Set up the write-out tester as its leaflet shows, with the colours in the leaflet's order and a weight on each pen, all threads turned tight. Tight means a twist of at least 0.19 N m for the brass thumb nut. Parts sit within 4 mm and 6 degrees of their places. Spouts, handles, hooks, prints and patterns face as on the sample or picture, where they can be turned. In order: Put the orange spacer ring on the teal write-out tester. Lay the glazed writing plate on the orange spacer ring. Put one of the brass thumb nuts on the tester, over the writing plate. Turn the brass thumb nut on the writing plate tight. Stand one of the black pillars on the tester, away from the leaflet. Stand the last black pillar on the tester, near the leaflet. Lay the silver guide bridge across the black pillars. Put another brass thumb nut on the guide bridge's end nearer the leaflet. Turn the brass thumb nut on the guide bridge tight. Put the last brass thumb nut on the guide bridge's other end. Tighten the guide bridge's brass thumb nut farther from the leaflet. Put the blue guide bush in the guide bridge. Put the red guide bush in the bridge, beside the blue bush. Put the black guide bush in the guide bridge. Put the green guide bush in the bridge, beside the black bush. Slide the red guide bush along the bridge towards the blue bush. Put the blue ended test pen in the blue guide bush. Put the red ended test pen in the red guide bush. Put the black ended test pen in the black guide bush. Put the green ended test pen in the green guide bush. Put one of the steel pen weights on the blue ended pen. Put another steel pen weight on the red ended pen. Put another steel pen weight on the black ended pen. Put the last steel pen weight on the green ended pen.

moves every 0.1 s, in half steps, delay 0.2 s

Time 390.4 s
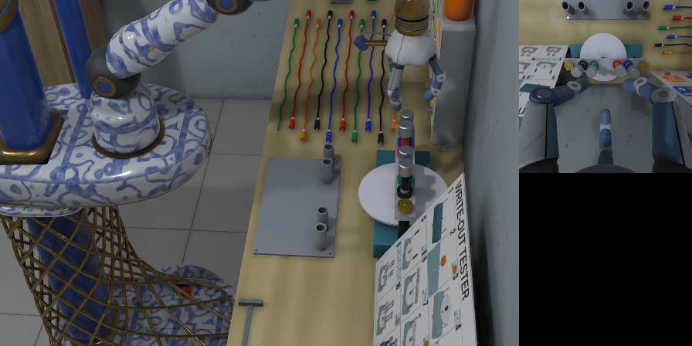C543 R558751564501600500561500579059t500462647i532519647m467519647e478696576

R500502500
hold
hold
hold
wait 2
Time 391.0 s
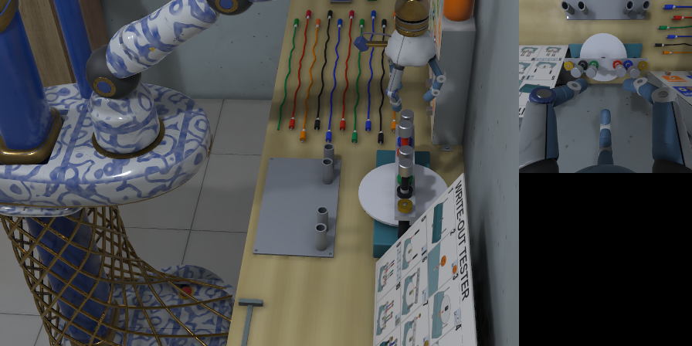C543 R559751564501600500561500579059t500462647i532519647m467519647e478696576

hold
hold
hold
hold
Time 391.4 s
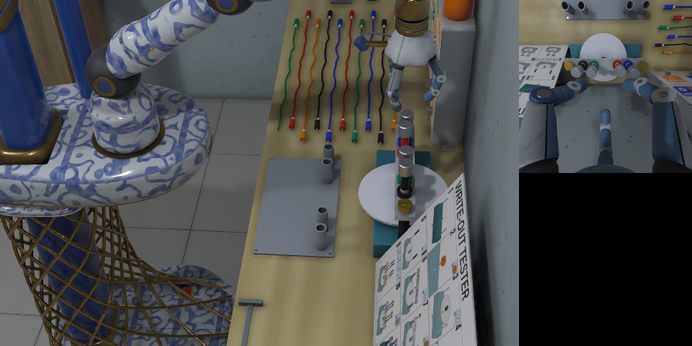C543 R558751564501600500561500579059t500462647i532519647m467519647e478696576

hold
hold
hold
hold
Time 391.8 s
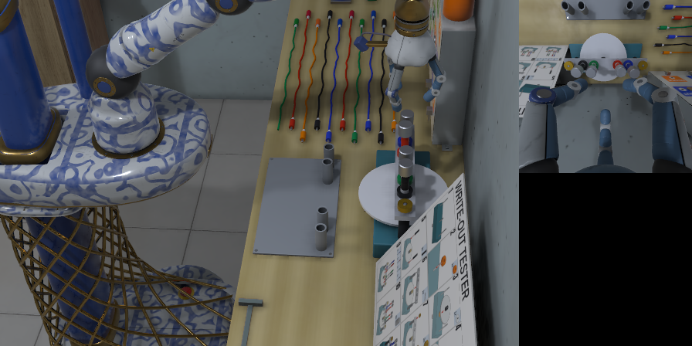C543 R558751564501600500561500579059t500462647i532519647m467519647e478696576

done
